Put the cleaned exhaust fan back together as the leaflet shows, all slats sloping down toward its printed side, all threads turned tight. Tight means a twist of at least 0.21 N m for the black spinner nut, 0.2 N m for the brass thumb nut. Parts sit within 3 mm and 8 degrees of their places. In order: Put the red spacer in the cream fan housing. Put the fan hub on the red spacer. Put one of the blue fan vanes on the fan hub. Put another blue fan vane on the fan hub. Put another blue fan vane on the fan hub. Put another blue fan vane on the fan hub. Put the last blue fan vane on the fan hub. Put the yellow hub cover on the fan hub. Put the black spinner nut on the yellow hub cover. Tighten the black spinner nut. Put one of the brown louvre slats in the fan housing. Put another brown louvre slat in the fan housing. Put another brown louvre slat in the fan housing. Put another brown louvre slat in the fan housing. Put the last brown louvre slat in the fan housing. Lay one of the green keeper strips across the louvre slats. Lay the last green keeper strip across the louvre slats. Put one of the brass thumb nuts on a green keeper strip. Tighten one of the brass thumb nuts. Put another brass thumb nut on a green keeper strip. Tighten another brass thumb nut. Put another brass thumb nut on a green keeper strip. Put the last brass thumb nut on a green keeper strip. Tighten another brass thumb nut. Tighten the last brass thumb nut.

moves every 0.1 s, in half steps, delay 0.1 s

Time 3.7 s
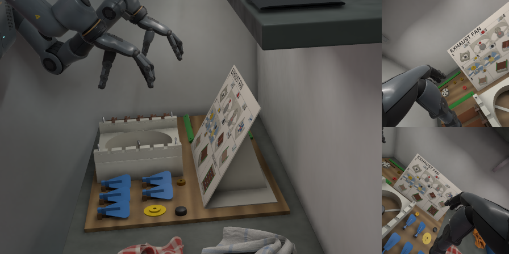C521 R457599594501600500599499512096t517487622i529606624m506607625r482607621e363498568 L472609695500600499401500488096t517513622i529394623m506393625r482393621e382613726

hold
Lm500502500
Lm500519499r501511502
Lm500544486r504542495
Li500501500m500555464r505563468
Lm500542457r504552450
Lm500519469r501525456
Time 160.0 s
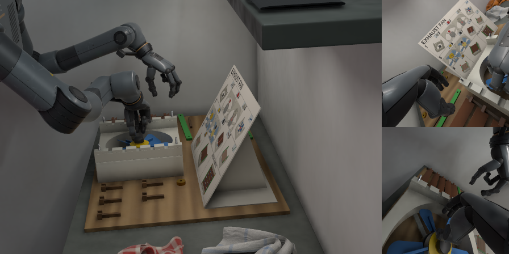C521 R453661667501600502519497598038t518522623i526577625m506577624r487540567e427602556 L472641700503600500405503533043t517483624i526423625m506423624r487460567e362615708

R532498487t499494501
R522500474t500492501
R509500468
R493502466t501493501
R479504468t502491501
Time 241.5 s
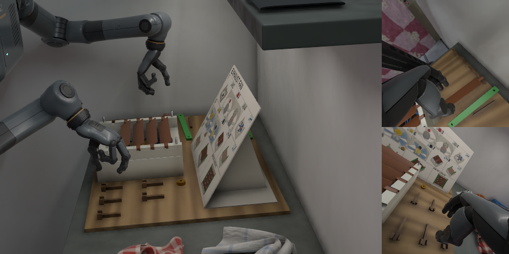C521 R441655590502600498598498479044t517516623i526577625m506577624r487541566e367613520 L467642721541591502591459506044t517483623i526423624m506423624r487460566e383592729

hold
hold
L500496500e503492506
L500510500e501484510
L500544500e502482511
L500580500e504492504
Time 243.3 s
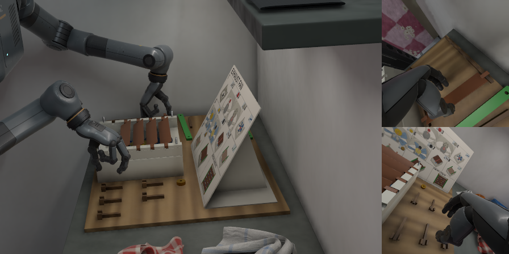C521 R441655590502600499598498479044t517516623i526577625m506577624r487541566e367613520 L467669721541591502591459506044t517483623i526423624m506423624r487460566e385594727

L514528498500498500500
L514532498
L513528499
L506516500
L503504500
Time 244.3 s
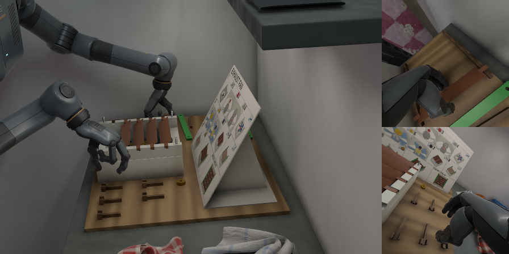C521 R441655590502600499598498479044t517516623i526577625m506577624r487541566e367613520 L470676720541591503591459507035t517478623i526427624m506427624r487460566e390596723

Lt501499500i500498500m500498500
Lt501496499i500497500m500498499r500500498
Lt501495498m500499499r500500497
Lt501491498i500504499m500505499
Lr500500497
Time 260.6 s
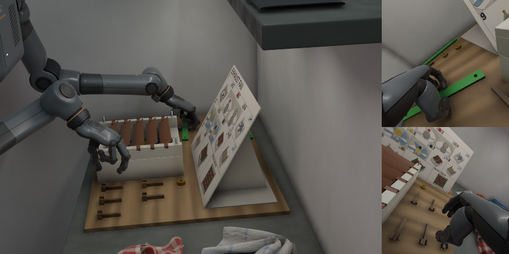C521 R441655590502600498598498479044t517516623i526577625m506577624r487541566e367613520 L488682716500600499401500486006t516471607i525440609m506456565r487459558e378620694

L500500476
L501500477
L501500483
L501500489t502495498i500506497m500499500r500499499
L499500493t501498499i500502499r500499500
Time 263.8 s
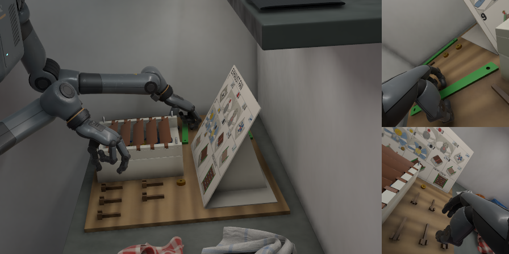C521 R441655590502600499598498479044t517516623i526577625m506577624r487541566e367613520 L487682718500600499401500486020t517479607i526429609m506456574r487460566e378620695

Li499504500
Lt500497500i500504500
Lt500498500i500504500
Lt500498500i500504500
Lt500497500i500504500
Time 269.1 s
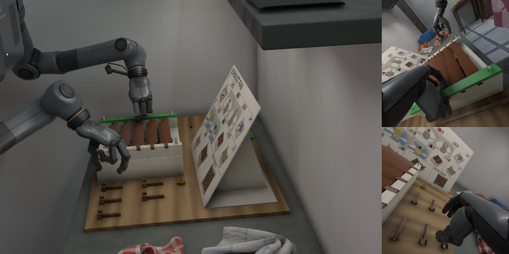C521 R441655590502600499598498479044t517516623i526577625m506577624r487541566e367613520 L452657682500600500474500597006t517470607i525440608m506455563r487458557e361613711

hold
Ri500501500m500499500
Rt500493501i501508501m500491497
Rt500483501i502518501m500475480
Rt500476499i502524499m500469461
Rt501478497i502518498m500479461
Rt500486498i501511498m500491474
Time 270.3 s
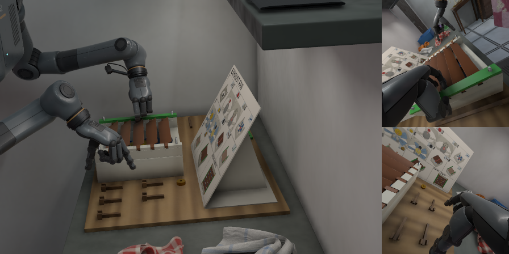C521 R441655590501600498598498479070t517488622i529605624m506544576r487541566e367613520 L452657682500600500474500597006t517470607i525440608m506455563r487458557e361613711

R540472520t500515501i499488501 Lt500501500i500499500
R547468525t500514496i499488497 Lt500502500i500498500
R548466526500496500500t500511492i499490493 L504486502t500503500i500498500
R547466525500492500500t500511486i499489487 L511460503t500503500i500497499
R547468525500482500500t500511488i499489487 L535446514t500505500i500494500m500501502r500501502
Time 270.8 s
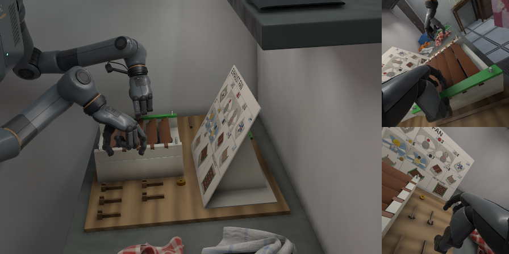C521 R453647596501600499598498481040t517508618i527585620m506544575r487541566e377617527 L453655683500600500474500597010t516473607i525437609m506455563r487458557e361613712

R550470525500472500500t500510492i499490491e555490498 L568452530t501505500i501492500m500500506r500501505
R551470526503464500500t501505499i500496499m500500499e556484490 L593462540m500502507r500502506
R553472525503460500500t500499499i500501499m500500499 L606470545500498500500m500501507r500501506
R553472525501458501500t500502499i500497499m500500501 L610474549499482499500m500500506r500500505
R551472526500458500500t500502498i500498498m500500501 L607474549499458499500r500500503
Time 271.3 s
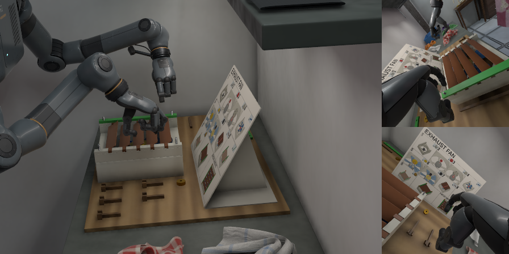C521 R466638603501600500599499512026t517517609i527576610m506544574r487541566e391615528 L474644692500600499472501596019t517479607i526429609m506457572r487460564e381608715

R550472528501458499500t500502499 L604474549499436499500
R550474525503458500500 L607474549497422497500r500500501
R553476525501458501500 L612474549497414494500
R553480525501458501500 L614474551500414494500e552490468
R547494522501464501500 L614474551500414494500
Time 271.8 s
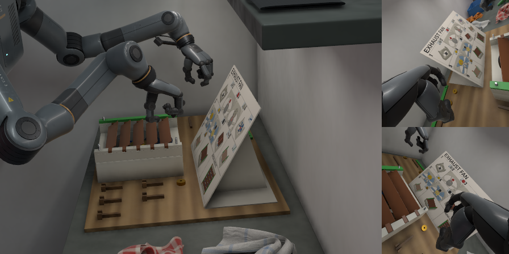C521 R481631611500600500587500550023t517519608i526573609m506544575r487541566e407608527 L504636705502600497419503559020t517479607i526429609m506456574r487460567e398603711

R532516514501476501500 L614474551500412494500
R517522509501486499500 L610476549502416493500
L600480542503424494500
L576496530503440494500
R499500499 L547518519503462494500
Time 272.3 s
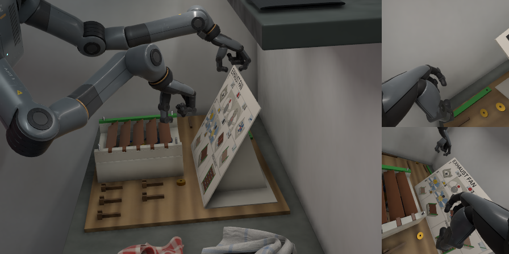C521 R487633614500600501577499564023t517519608i526573609m506544575r487541566e413604529 L535631719506600500401505484020t517479607i526429609m506456574r487460567e421590698

L521526511503482497500
L507516505
L501504501501498499500
hold
hold
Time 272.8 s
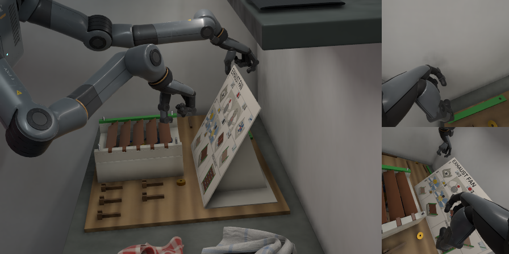C521 R487634614500600501577499564023t517519608i526573609m506544575r487541566e413604529 L538634720506600502403507476020t517479607i526429609m506456574r487460567e424588695

R500504500 L500504500
R500512500e503508497 L500512500e499514501
R500524500e503522497 L500524500e499528501
R500536500e501536499 L499536501e499540501
R500544500e499542501 L500546500e499544499
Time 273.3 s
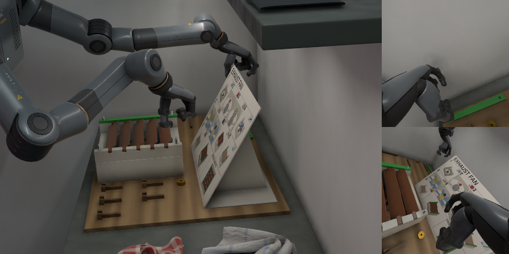C521 R487638614500600501577499563023t517519608i526573609m506544575r487541566e413607528 L538638720507600502403507476020t517479607i526429609m506456574r487460567e424591696

R500554500e496546501 L500556500e500544497
R500548500e499544501 L500548500e501542499
R500542500e500542500 L500540500e500544500
R500542500e500542500 L500542500e500544500
R499544499e500544500 L500544500e500544500
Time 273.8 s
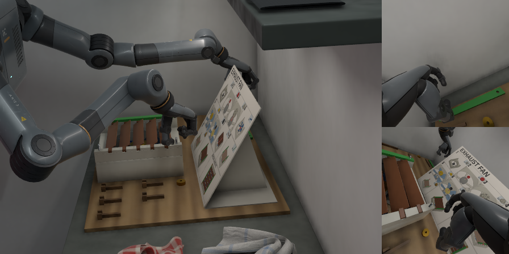C521 R487651614500600501577499564023t517519608i526573609m506544575r487541566e413619529 L538651720507600502403507476020t517479607i526429609m506456574r487460567e424603695

R499546499e499544501 L500544500e500544500
R500542500e500542500 L500542500e499544501
R500542500e501542501 L500542500e499544501
R500542500e501542501 L500542500e500544500
R500544500e500544500 L500542500e499544499
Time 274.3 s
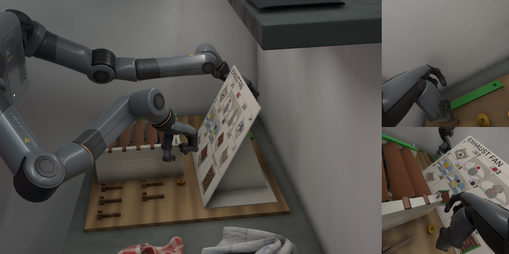C521 R487663614500600501577499564023t517519608i526573609m506544575r487541566e413631529 L538663720507600502403507476020t517479607i526429609m506456574r487460567e424615695

R500542500e500544500 L500542500e499544499
R500538500e501542501 L500538500e499544501
R499530501e503540500 L499530499e497544503
R499520501e503528500 L499520501e499532501
hold
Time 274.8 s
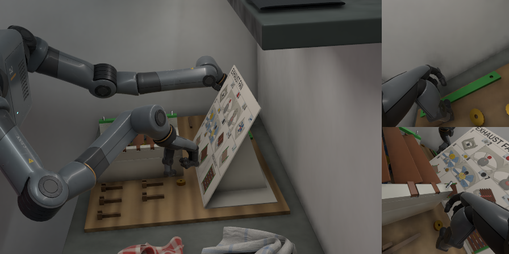C521 R487673614500600501577499563023t517519608i526573609m506544575r487541566e413643529 L538674720507600502403507476020t517479607i526429609m506456574r487460567e424627695

hold
L499500499
hold
hold
R500510494 L500520500
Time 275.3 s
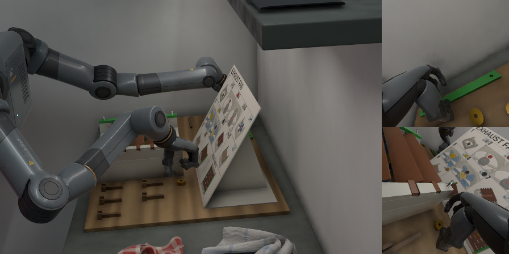C521 R487674614500600501577499563023t517519608i526573609m506544575r487541566e413644529 L538674720507600502403507476020t517479607i526429609m506456574r487460567e424628695

R499520490499500499500 L499538499
R499528493 L500540497
R500530497 L501532499t500497500i500502500
R500528500 L500518500t500495500i500505500
R497524500
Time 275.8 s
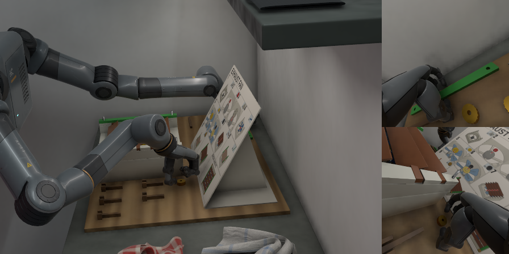C521 R487680613501600500577499563023t517519608i526573609m506544575r487541566e412645528 L538682720507600502403507476019t517478607i526430609m506456574r487460567e425628694

R499516501 Li500505500
Li500505500
Lt500498500i500505500
Rt500502500i500498500 Lt500497500i500505500
Rt500504500i500496500 Lt500496500i500499500
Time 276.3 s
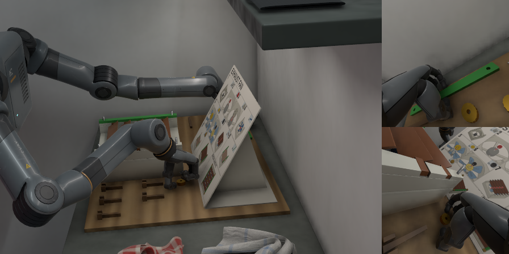C521 R486682613501600500577499564022t517519607i526573608m506544575r487541566e411646528 L538682720507600502403507476011t517475607i525438609m506456574r487460567e425628694

Ri500496500 Lt500496500
Rt500504500i500496500 Lt500496500
Ri500496500 Lt500496500
Ri500496500 Lt500496500
Rt500503500i500496500 Lt500496500
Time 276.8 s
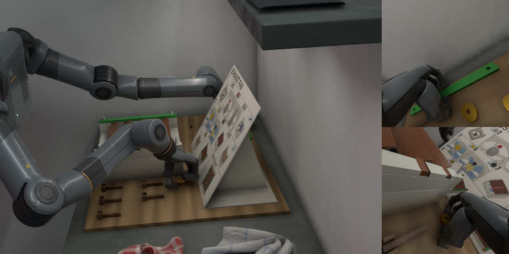C521 R487682613501600500577499564015t517524607i526567608m506544575r487541566e411646528 L538682720507600502403507476008t517471607i526436609m506456574r487460567e425628694

Rt500503500i500496500
Rt500504500i500496500 Lt500500499i500503499r500500499
Rt500501500i500500501 Lt501497499i500505498m500500497r500500497
Rt500501499i500498499m500500499 Lt501494498i499508497
Rt501504498i500496497m500500497r500500497 Lt501494498i500506497m500500497r500500497
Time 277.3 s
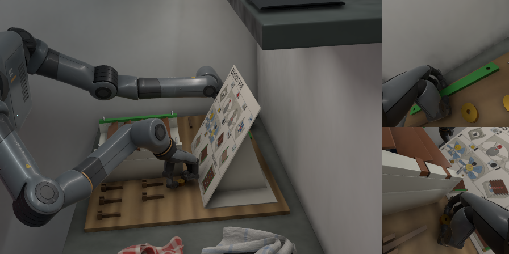C521 R487682613501600500577499564011t517526608i525564609m506544575r487541566e411646528 L538682720507600502403507476006t517470607i525438608m506456573r487459565e425628694

Rt501507498i500494497 Lt501493498i500506498m500500497r500500497
Rm500500497r500500497 Lm500500497r500500497
R500500500t500507498i499493497m500500497r500500497 Lm500500497r500500497
Ri499492497m500500497r500500497 Lt501493497m500500497r500500497
Rm500500497r500500497
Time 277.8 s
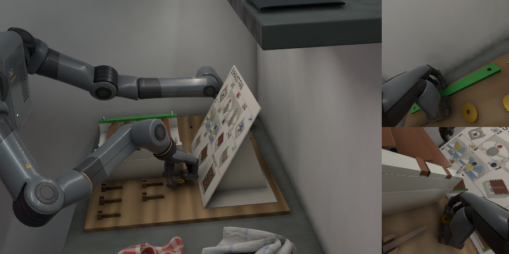C521 R487682613501600500577499564009t517528607i525563608m506544571r487541562e411646528 L538682720507600502403507476005t517469607i525438608m506456568r487459560e425628694

Rm500500497r500500497 Li499507497m500500497r500499497
hold
Rm500500497r500501498
Lm500499498r500499499
Rm500500497r500501498
R500496500 L500498500
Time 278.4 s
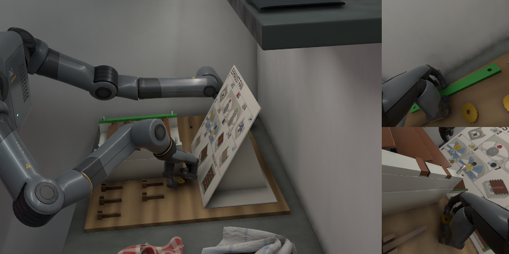C521 R487682613501600500577499564009t517528607i525563609m506544566r487541558e411646528 L538682720507600502403507476005t517469607i525438608m506456565r487458557e425628694

R501490499 L500488500499502501500
R501484501 L497468503
R500478500 L490444504500502500500
R495460491501498499500 L474430504500508500500
R491442481500496500500 L460420507500518500500
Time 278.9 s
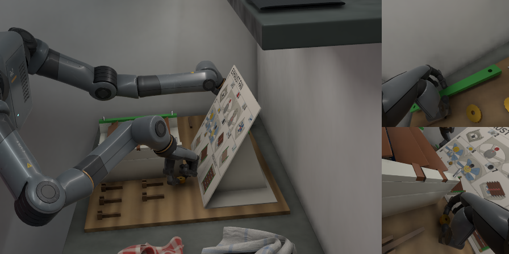C521 R487679613501600500577499563009t517528607i525563609m506544564r487542557e411645528 L537676720506600501403506477006t516469607i525438609m506455564r486458557e423629696

R487432465500490500500 L445412504500532500500
R485430451500482500500 L429410502500544500500
R482434438501476501500 L414418492500558500500
R481440431501470501500 L406430480499572501500
R481442428499468501500 L402448470499584501500
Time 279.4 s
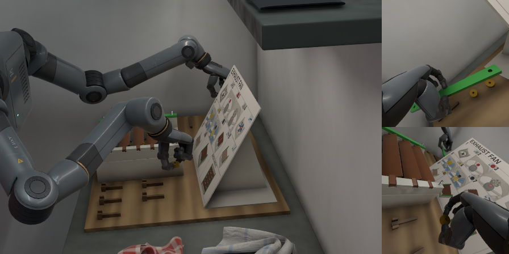C521 R483662602501600501569498573009t517528607i525563609m506544564r487542557e410637517 L521653721507600500401507510006t516469607i525438609m506455564r486458557e411635708

R482444430499470501500 L401464460499588501500
R484452438501474501500 L400474450499586501500
R487462453501478501500 L399478440499580501500
R493478471 L401484430500568503500e465508518
R499492490499496501500 L407488425500556503500e453494537
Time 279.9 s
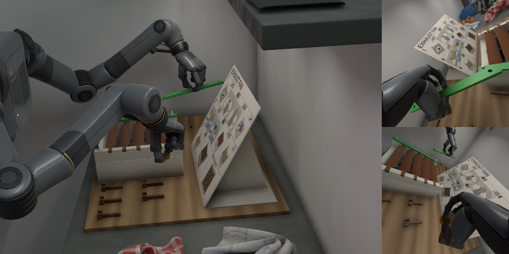C521 R479648585501600501548498588009t517528607i525563609m506544564r487542557e405626505 L493644709506600496436507577006t516469607i525438609m506455564r486458557e400637716

L416492417497546503500e453492537
L422492409497538503500e460494528
L437496395497526503500e471498516
L450498386497514503500e484508501
Rt502506498m500501499r500501500 L460500382e498518486
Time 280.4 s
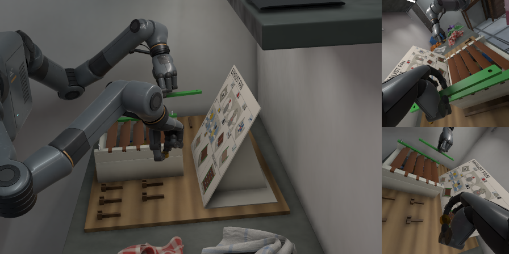C521 R478647584501600501546499589009t517528607i525563609m506544564r487542557e405626504 L471641685503600495471506595006t516469607i525438609m506455564r486458557e389636724

L465500381
L467500381
L469500382
L470504381
L476512384e529522457
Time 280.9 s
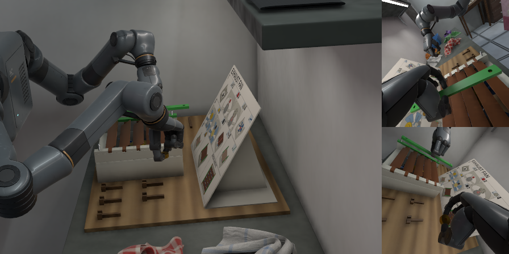C521 R479647584501600501546499589009t517528607i525563609m506545563r486543557e405626504 L461641653502600494473506596006t516469607i525438609m506455564r486458557e391641719

L483518389e528530445
L486524402e524524449
L492534437
R499500501 L497542470
L498528491
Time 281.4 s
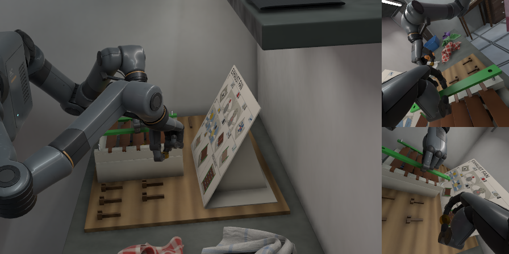C521 R479647584501600501546499589009t517528607i525563609m506545563r486543557e405626504 L457648626502600494473506596006t516469607i525438609m506455564r486458557e397647707

L499510499
hold
Lt503493498r500499500
hold
hold
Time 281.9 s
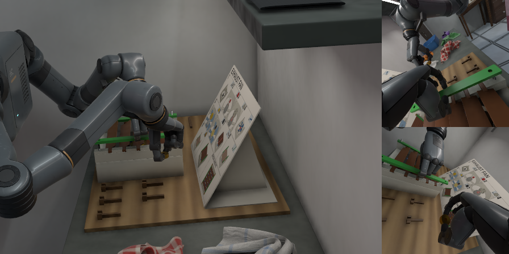C521 R478647584501600501546499589009t517528607i525563609m506545563r486543557e405626504 L457651625502600494473506596006t517469607i525438609m506455564r486457556e396647707

hold
L498506504503500503500
L496512504503500506500
L497514503
L499516501501502501500
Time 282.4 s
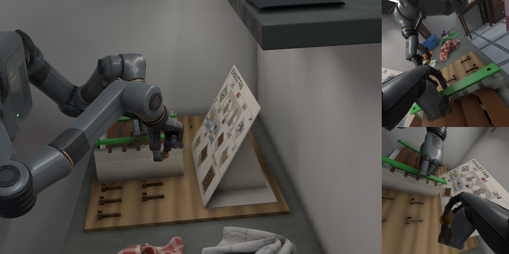C521 R478647584501600501546499589009t517528607i525563609m506545563r486543557e405626504 L456652626500600495473505596006t517469607i525438609m506455564r486457556e396647707

L499522501
L499526501501500501500
hold
L501514501
Lt500495499i500504499
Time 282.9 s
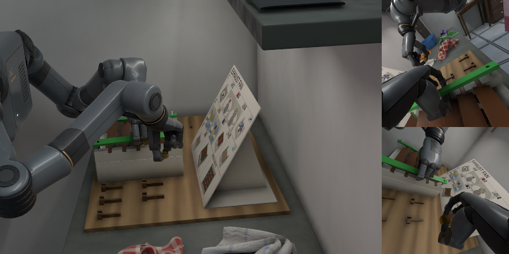C521 R478647584501600501546499589009t517528607i525563609m506545563r486543557e405626504 L456656626499600496473504596000t519465606i525443607m506455563r486457556e395648708

Li500503500
Lt499497499i500503500
Lt500496499i500503499
Lt500496499i500504499
Lt500496499
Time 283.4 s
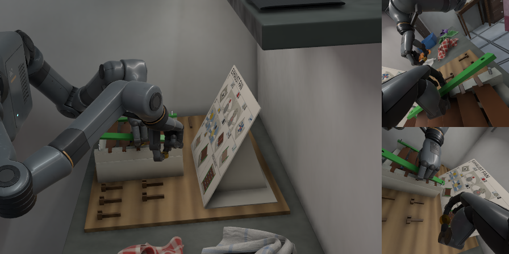C521 R478647584501600501546499589009t517528607i525563609m506545563r486543557e405626504 L456656626499600496473504596000t518460605i525447606m506455563r486457556e394648708

Li500504499
L499498501t501496499
L498498510t500501503i500499503m500501511r500503510
L496500520t500503502i500498502
L496500525t500499500i500501500m500500508r500502507
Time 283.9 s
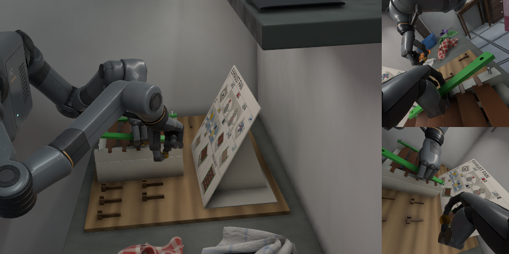C521 R478647584501600501546499589009t517528607i525563609m506545563r486543557e405626504 L456656627499600496473504596000t518459606i524448607m506456566r487458558e394648708

L496500525501502499500t501493496i500506496m500499500r500499499
L493502522503504500500t501491495i499508495m500500497r500500497
L495502521503506500500t501492496m500500497r500500497
L495500521503508500500m500500497r500500497
L493500522504508499500m500500497
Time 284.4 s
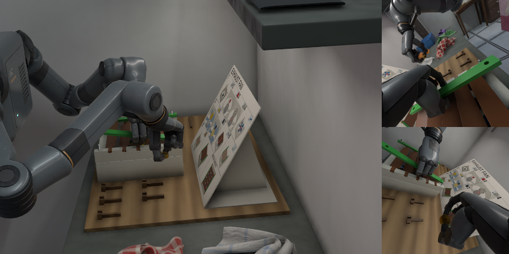C521 R478647584501600501546499589009t517528607i525563609m506545563r486543557e405626504 L455657633500600497476503597000t517459607i524449608m506456568r487460563e391647712

L495502521504506499500m500500497r500500497
L495504518503504500500r500500497
L495506515m500499498
L497508511r500499498
hold
